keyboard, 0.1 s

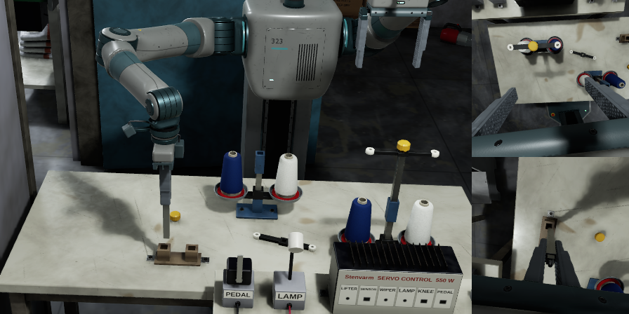R -136 978 1467, 0 100 0, -1 0 100, 15. L 384 631 1553, 0 100 0, -100 0 -9, 128. Base. Camera 1169, 2 50 86, 100 -4 0

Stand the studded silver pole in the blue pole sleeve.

R> d14 r12 w13 x15
